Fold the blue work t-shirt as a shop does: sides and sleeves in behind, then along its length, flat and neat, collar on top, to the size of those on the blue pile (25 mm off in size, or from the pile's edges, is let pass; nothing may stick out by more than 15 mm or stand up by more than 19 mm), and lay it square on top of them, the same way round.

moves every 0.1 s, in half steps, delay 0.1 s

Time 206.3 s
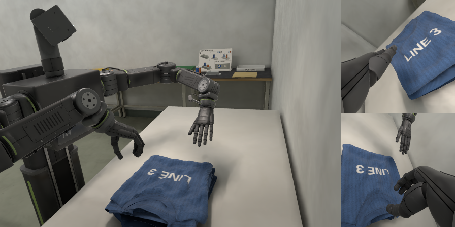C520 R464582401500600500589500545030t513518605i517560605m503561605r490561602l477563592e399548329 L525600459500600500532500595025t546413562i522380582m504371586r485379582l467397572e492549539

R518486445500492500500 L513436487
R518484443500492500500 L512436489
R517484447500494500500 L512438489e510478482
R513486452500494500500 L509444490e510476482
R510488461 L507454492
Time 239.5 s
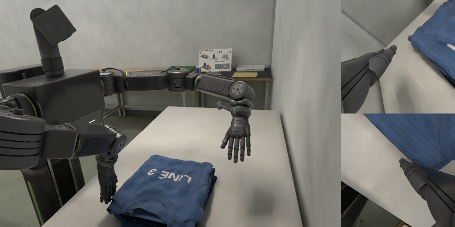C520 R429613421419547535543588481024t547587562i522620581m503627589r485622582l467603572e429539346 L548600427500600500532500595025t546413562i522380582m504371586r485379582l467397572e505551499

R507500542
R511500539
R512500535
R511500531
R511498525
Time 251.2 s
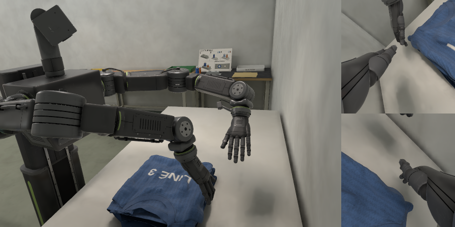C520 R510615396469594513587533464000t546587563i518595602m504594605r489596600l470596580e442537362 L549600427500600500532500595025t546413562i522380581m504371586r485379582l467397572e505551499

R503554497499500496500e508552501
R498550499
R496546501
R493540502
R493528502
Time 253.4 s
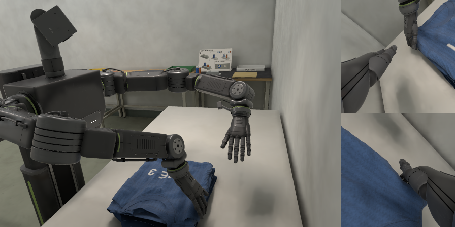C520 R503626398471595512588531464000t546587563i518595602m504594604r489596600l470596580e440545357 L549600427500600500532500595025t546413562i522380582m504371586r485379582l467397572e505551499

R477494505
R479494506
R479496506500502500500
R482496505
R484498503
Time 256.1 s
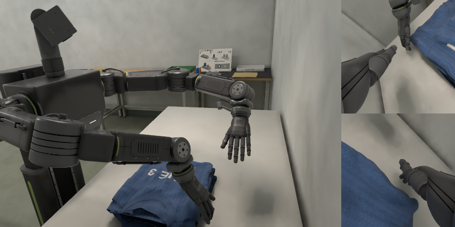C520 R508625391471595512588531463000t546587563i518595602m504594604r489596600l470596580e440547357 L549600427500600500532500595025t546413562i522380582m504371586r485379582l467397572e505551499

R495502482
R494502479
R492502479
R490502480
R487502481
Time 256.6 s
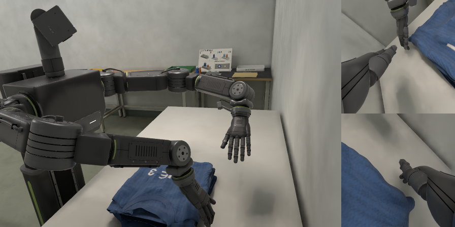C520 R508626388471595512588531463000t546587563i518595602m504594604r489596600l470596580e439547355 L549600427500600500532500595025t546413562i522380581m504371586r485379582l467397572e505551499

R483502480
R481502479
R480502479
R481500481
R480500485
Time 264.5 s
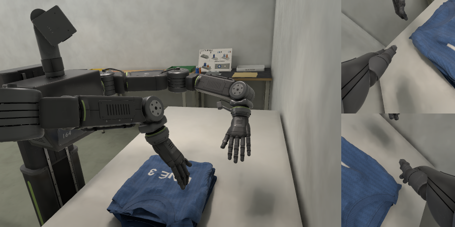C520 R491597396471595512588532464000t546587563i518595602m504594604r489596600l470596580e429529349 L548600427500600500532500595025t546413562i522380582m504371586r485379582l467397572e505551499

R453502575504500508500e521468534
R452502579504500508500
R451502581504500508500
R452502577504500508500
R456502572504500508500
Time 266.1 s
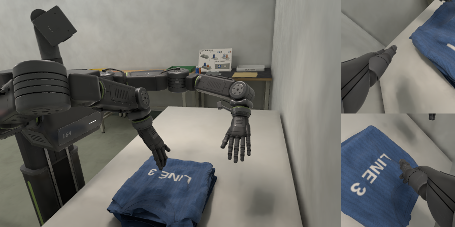C520 R476597423462591516584541465000t546587563i518595602m504594604r489596600l470596580e437521362 L549600427500600500532500595025t546413562i522380581m504371586r485379582l467397572e505551499

R459500504
R448500506
R436500509
R432498510
R432498510
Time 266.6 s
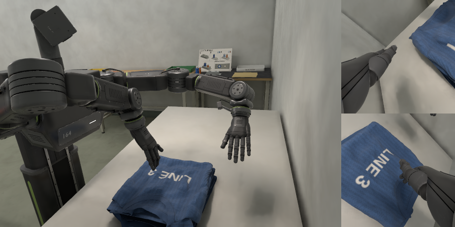C520 R469598424462591516584541465000t546587563i518595602m504594604r489596600l470596580e435520360 L548600427500600500532500595025t546413562i522380582m504371586r485379582l467397572e505551499

R434498508500500500500
R443500507
R452500506e494488500
hold
R482498503
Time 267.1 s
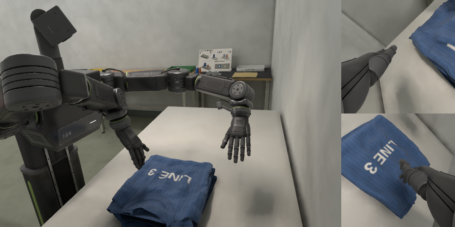C520 R456597425463591516585540465000t546587563i518595602m504594604r489596600l470596580e433517360 L548600427500600500532500595025t546413562i522380582m504371586r485379582l467397572e505551499

hold
hold
R496500499
hold
R497500497i501511493m500521493r497519488l497508491 L494498500
R497498489499498497500i504523483m500533483r496526482l497507492 L485500500
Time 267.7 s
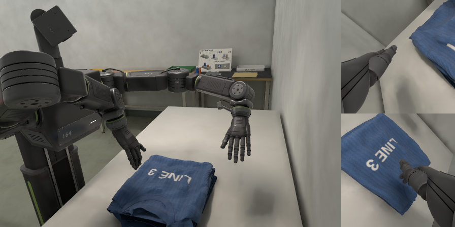C520 R455597426462591516584541465000t546587563i518595601m504595604r489597600l470596579e433516360 L548600427500600500532500595025t546413562i522380581m504371586r485379582l467397572e505551499

R495496475499496496500m500526486l497505494 L475502500497500501500
R494494460499494496500 L461504502496500501500
R493492449499492496500m500506494r499502497 L453504502495500503500
R494492439498492493500r500502498 L444506503493500502500
R492490432498490493500i500501499 L439508501
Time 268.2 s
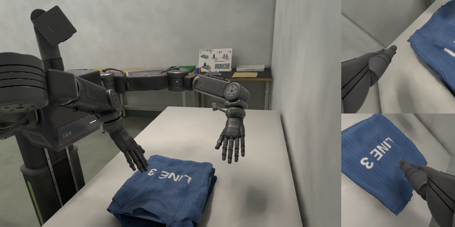C520 R455597420464592514586539468023t546587563i522618585m503627588r485621583l467601575e429516356 L543601427500600498532502595025t546413562i522380581m504371586r485379582l467397572e504552504

R491490424497490491500r500501498 L432510503493500502500
R491490417497488491500r500501498 L428512502492500504500
R491490411497488491500i500500499e409508435 L422514502492500504500e487504546
R490488406497486491500r500502498 L417514503491500503500e490502545
R491488405497486489500 L413514503491500503500
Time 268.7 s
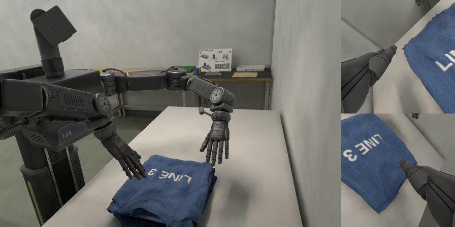C520 R454595404469594511591533474024t546587563i522618585m503629586r486620584l467601575e415518344 L530604428498600494532506594025t546413562i522380581m504371586r485379582l467397572e503553514

R489488402497486489500i500503496 L408516504490500505500
R489488402495486488500r499502498 L406518505490500505500
R489488402495486490500 L404520505490500505500
R490488406495486490500e397532469 L402522504488500505500
R491488411497486491500 L400524504488502505500
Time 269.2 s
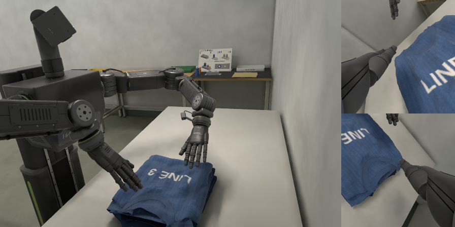C520 R452593385475597506595526482024t546587563i522618585m503629586r485623581l467601574e393523333 L513607428496599487532513594025t546413562i522380581m504371586r485379582l467397572e500554523

R492488415497488491500r500501499 L398524505488502505500
R492490420497488491500l500502498 L398526505490500505500
R494492429496490492500e432548489 L398526505490500505500e489508522
R493492437498490493500l500502498 L400526504490500505500e491508514
R494492446497492495500l499502498 L402526504488502505500e493504515
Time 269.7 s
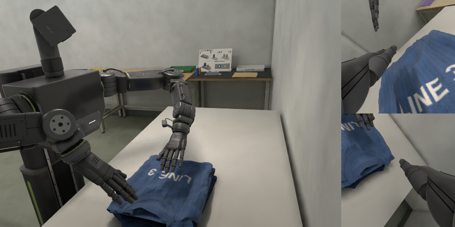C520 R451591369481598503598519490024t546587563i522618585m503629586r485623580l467603573e375531329 L493612429494598480531521593025t546413562i522380582m504371586r485379582l467397572e497557530

R496494455497494495500 L406526505489500503500e493512508
R497496470l499501498 L408528506491500503500e496512505
Rl500501498 L410526505491500503500
L415526504491502503500
R498498499i500499500l500501499 L419524503491502503500
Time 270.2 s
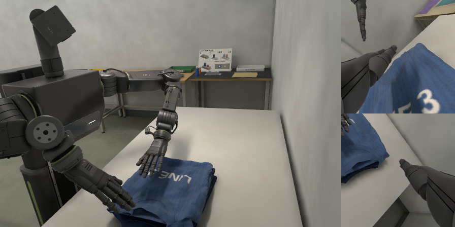C520 R451590361483599501598517493024t546587563i522618585m503629586r485623580l466603572e368536329 L475618430492596474531528591025t546413562i522380582m504371586r485379582l467397572e496559532

Ri500502497 L425524503492500504500
L430522503492500504500
Rl500501498 L438520503493500502500
L442518503493500502500
L451516503493500502500
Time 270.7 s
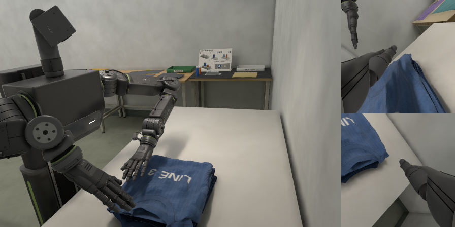C520 R451590361483599501598517493024t546587563i522618585m503629586r485623580l467603572e368536329 L461623430489594468530533589025t546413562i522380582m504371586r485379582l467397572e493569533

Rl500501499 L457514503
L472510503
hold
Rl499501498
hold
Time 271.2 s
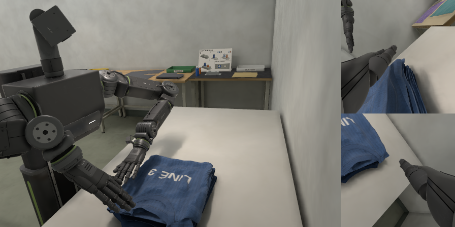C520 R451590361483599501598517493024t546587563i522618585m503629586r485623580l467604571e368536329 L455625430489593466530536588025t546413562i522380582m504371586r485379582l467397572e491574533

hold
Rl500501499
Rl500501499
R499498504
Rl500501498
Ri500499500
Ri501502497
Rl500501499
Rl500501499
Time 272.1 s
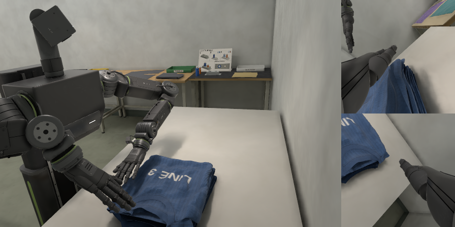C520 R451590362483599501598517493024t546587563i522617585m503629586r485623580l467603572e368536329 L455625430489593466530536588025t546413562i522380582m504371586r485379582l467397572e491574533

Ri500503496
Rl500501498
L499506502
L499518504
Rl500501499 L499528504
L499536502
L499538502
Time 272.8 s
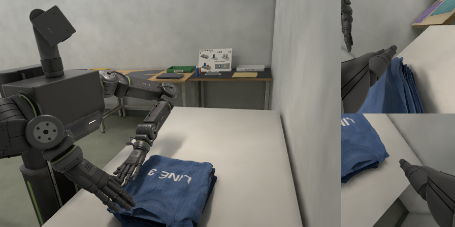C520 R451590362483599501598517493024t546587563i522618585m503629586r485623580l467604571e368536329 L455628430488593466530536588025t546413562i522380582m504371586r485379582l467397572e490575533

Rl499501498 L497538501
L497534501
Ri500499500 L497530501
Ri500502497l500501499 L499526502
Rl500501499 L499522502
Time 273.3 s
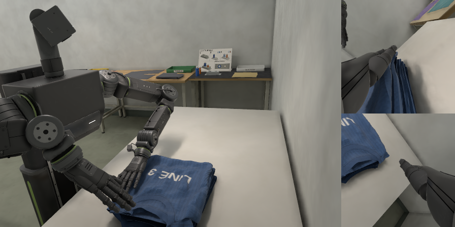C520 R451590362483599501598517493023t546587563i522617586m503629586r485623580l466603572e368536329 L455634430488593466530536588025t546413562i522380582m504371586r485379582l467397572e489578533

L499516502
Rl500501499
hold
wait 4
L498494499497500501500
L498488499
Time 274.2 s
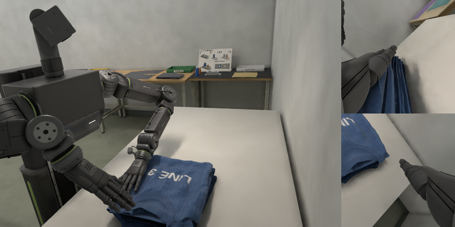C520 R451590362483599501598517493024t546587563i522618585m503629586r485623580l466605570e368536329 L455637430489593466530536588025t546413562i522380581m504371586r485379582l467397572e489580532

L498482499
L498476499
L500470500
L500462500
L499458502
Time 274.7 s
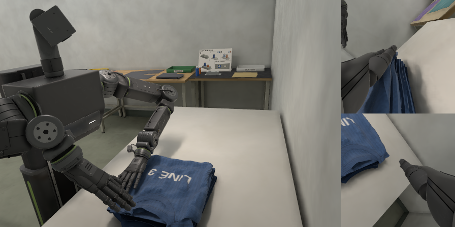C520 R451590362483599501598517493024t546587563i522618585m503629586r485623580l466605570e368536329 L455634430488593465530537588025t546413562i522380581m504371586r485379582l467397572e489578533

Ri500499500 L499456502
Ri501502497 L497456501504500499500
L500460500509500499500
L503460499512500495500
Ri500503496 L505460497514500496500
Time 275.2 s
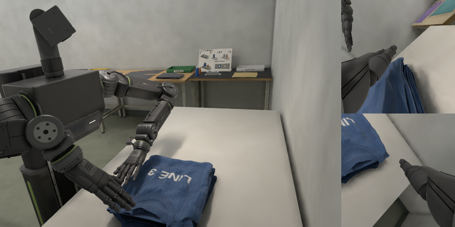C520 R451590362483599501598517493024t546587563i522617585m503629586r485623580l466605570e368536329 L455626430488594467530535589025t546413562i522380581m504371586r485379582l467397572e491574533

L510458495514500494500
L514456494516500495500
L519456493517500493500
L524456491519500493500
L531456489519500493500e527452467
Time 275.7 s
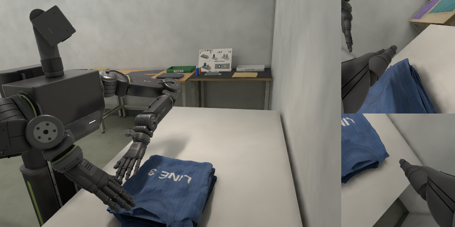C520 R451590362483599501598517493024t546587563i522618585m503629586r485623580l466605570e368536329 L458617429492597478531523592025t546413562i522380581m504371586r485379582l467397572e495568529

L536456486519500493500e527450467
L542458486517500493500e523450467
L545460485516500495500
Ri500499500 L547464486516500495500
Ri500502497 L549466486516500495500
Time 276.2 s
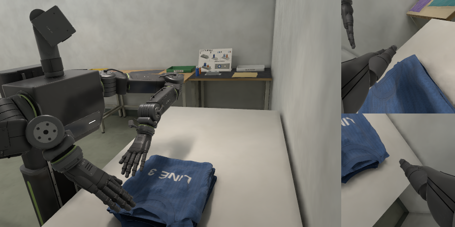C520 R451590361483599501598517493024t546587563i522618585m503629586r485623580l466605570e368536329 L465610427496599489532512594025t546413562i522380582m504371586r485379582l467397572e499560523

L549470486514500494500
L547474486512500495500
L531480489509500497500
hold
hold
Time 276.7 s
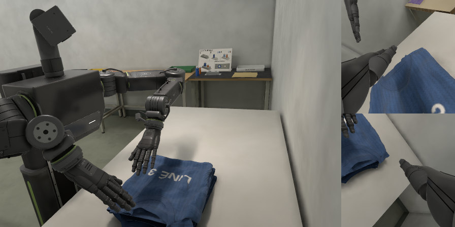C520 R451590361483599501598517493024t546587563i522618585m503629586r485623580l466605570e368536329 L474604424499600498532502595025t546413562i522380582m504371586r485379582l467397572e502554518

hold
L499500502
hold
L501500504
L505498512
L510498522
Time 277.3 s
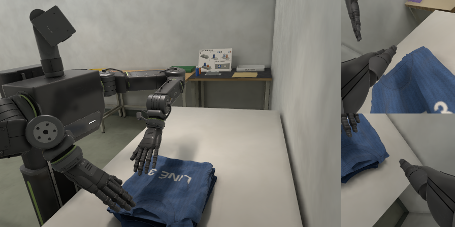C520 R451590361483599501598517493024t546587563i522618585m503629586r485623580l466605570e368536329 L475604424499600500532500595025t546413562i522380581m504371586r485379582l467397572e502554518

L516496535
L523496547
L526494557
L530494564
Ri500499500 L531492567
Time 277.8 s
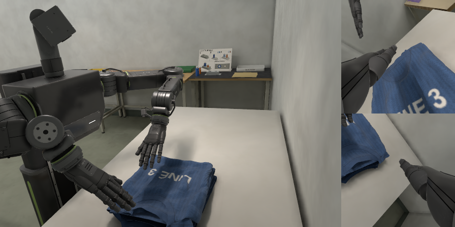C520 R451590362483599501598517493024t546587563i522618584m503629586r485623580l466605570e368536329 L479603432499600499532501595025t546413562i522380581m504371586r485379582l467397572e499554525

Ri501502497 L533492567e467486565
L532494565e466488560
L529494560501502498500
Ri500503496 L524494550
L518494542
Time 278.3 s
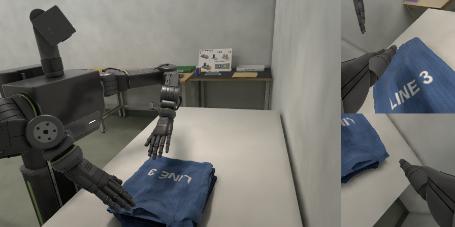C520 R451590362483599501598517493024t546587563i522618585m503629586r485623580l466605570e368536329 L486602445500600499533501595025t546413562i522380582m504371586r485379582l467397572e492552540

L512496527500500500500
hold
hold
hold
hold
L488504498497500501500
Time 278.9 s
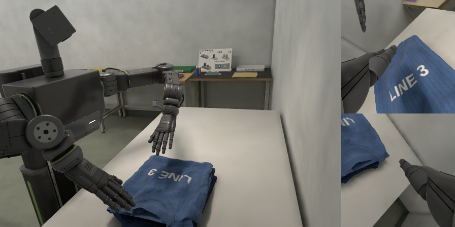C520 R451590362483599501598517493024t546587563i522618585m503629586r485623580l466605570e368536329 L488602448500600499533501595025t546413562i522380581m504371586r485379582l467397572e489552543

L478510495495500503500
Ri500499500 L469518492491500503500
Ri500502497 L463522490489500503500
L458526488486500504500
L456528488486500504500
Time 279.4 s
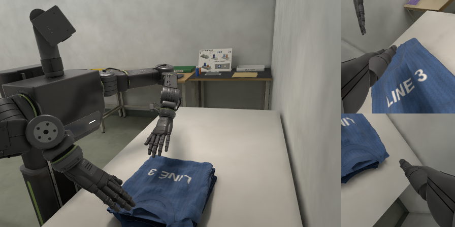C520 R451590362483599501598517493023t546587563i522617586m503629586r485623580l466605570e368536329 L484604447499600495533505594025t546413562i522380581m504371586r485379582l467397572e489553543

L452532487486500506500
L450534486484500505500
L448536485483500507500
L446538485483500507500
L446540485483500507500
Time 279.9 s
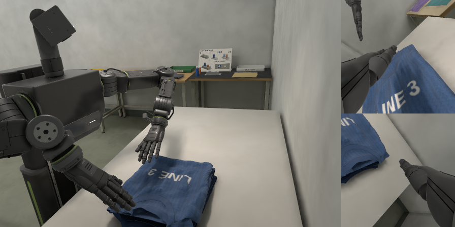C520 R451590362483599501598517493024t546587563i522618585m503629586r485623580l466605570e368536329 L475611444495599485532516593025t546413562i522380581m504371586r485379582l467397572e488557544

L446540485484500505500
L448542485484500505500
L450540484484500505500
L452538487484500505500
L456536488486500504500
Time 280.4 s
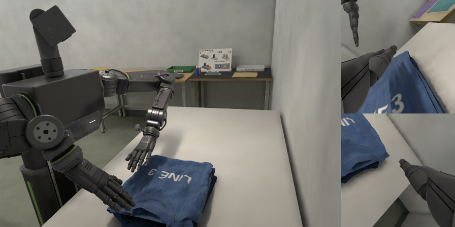C520 R451590362483599501598517493024t546587563i522618585m503629586r485623580l466605570e368536329 L465619440491596474531527591025t546413562i522380581m504371586r485379582l467397572e488563543

L461534490486500504500
L465532491489500503500
L475534494
Ri500499500 L486536498
Ri500502497 L494540500
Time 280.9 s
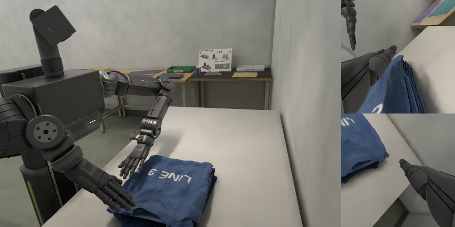C520 R451590362483599501598517493024t546587563i522618585m503629586r485623580l466605570e368536329 L458626438489594467530535589025t546413562i522380581m504371586r485379582l467397572e487571541

L497540501
Ri501504495 L497540501
L499538502
L499534502
L499532502
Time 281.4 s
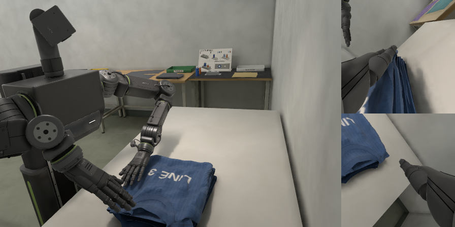C520 R451590362483599501598517493024t546587563i522618584m503629586r485623580l466605570e368536329 L458634438489594467530535588025t546413562i522380581m504371586r485379582l467397572e487574540

L497526501
Ri500499500 L497520501
Ri500502497 L497512501
hold
hold
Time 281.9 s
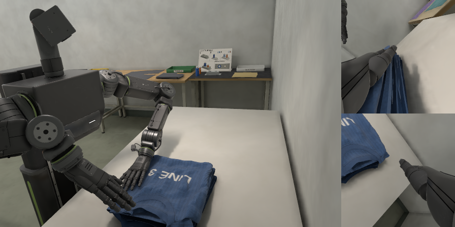C520 R451590362483599501598517493023t546587563i522617586m503629586r485623580l466605570e368536329 L458638438489594466530535588025t546413562i522380581m504371585r485379582l467397572e486576539

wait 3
L500494500
L500490500499500502500
L500482500
L500474500
L500466500
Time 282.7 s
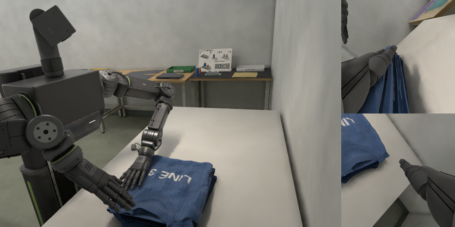C520 R451590362483599501598517493024t546587563i522618585m503629586r485623580l466605570e368536329 L458637438488593466530536588025t546413562i522380581m504371585r485379582l467397572e487575539

L500458500
Ri500499500 L497454501
Ri500502497 L497450501
L497452501503500499500
L500456500507500498500
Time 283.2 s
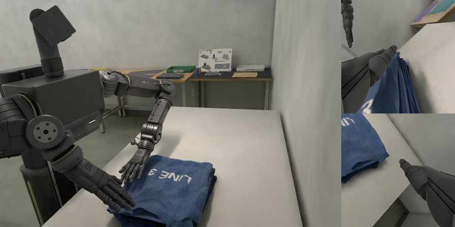C520 R451590362483599501598517493023t546587563i522617586m503629586r485623580l466605570e368536329 L458628438488593466530536588025t546413562i522380581m504371586r485379582l467397572e487571541

L503460499512500495500
L504460499514500496500
L507458498514500494500
L511456499516500495500e519472485
L513456498517500493500
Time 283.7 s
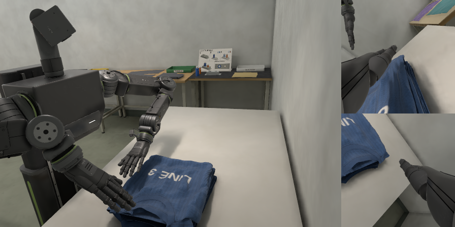C520 R451590362483599501598517493024t546587563i522618585m503629586r485623580l466605570e368536329 L459621438490596473531529591025t546413562i522380581m504371586r485379582l467397572e488569540

L520456498519500493500
L524456497519500493500
L528456498519500493500
L532460498516500495500
L534462498516500495500
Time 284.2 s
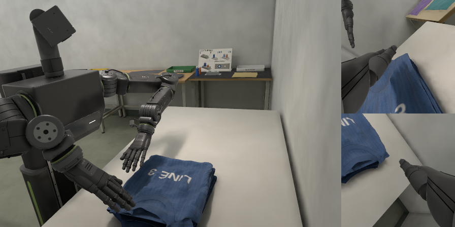C520 R451590362483599501598517493024t546587563i522618585m503629586r485623580l466605570e368536329 L463613437494599485532516593025t546413562i522380581m504371586r485379582l467397572e492563536

L539464498516500495500
L539466498516500495500
Ri500499500 L539470498514500494500
Ri500502497 L536474499512500495500
L525482500509500497500
